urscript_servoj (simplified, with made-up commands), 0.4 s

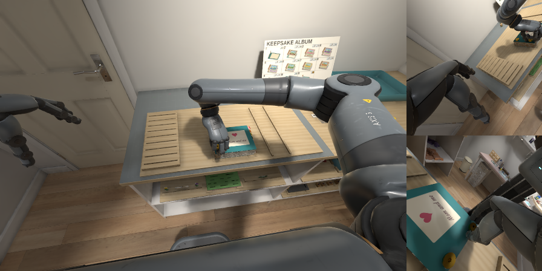R joints 76 47 -78 100 115 -102 -126, 452 -116 77, 0 1 -100, -97 -25 0, 28, tips 17 24 124, 26 69 125, 6 69 125, -13 40 67. L joints 67 146 -64 136 -48 46 164, 372 294 307, 0 1 -100, -94 34 0, 96, tips 17 13 122, 29 -106 123, 6 -107 125, -18 -107 121. Torso joints 676. Base. Head -8 52. Camera 125 -11 574, 61 -9 -79, -14 -99 0
right: servoj([1.3178, 0.8251, -1.3660, 1.7422, 2.0061, -1.7850, -2.2047])
right: rq_move(180)
right: set_thumb([0.017, 0.024, 0.124])
right: set_index([0.026, 0.069, 0.125])
right: set_middle([0.006, 0.069, 0.125])
right: set_ring([-0.013, 0.040, 0.067])
left: servoj([1.1641, 2.5433, -1.1181, 2.3791, -0.8429, 0.8014, 2.8568])
left: rq_move(0)
left: set_thumb([0.017, 0.013, 0.122])
left: set_index([0.029, -0.106, 0.123])
left: set_middle([0.006, -0.107, 0.125])
left: set_ring([-0.018, -0.107, 0.121])
set_torso([0.676])
set_base([0.000, 0.000, 0.0000])
set_head([-0.1386, 0.9060])

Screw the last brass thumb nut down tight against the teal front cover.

right: servoj([1.3164, 0.8215, -1.3665, 1.7390, 2.0043, -1.7838, -2.2042])
right: rq_move(214)
right: set_thumb([0.017, 0.032, 0.124])
right: set_index([0.025, 0.062, 0.125])
right: set_middle([0.006, 0.062, 0.125])
right: set_ring([-0.013, 0.040, 0.066])
set_base([0.000, 0.000, 0.0001])
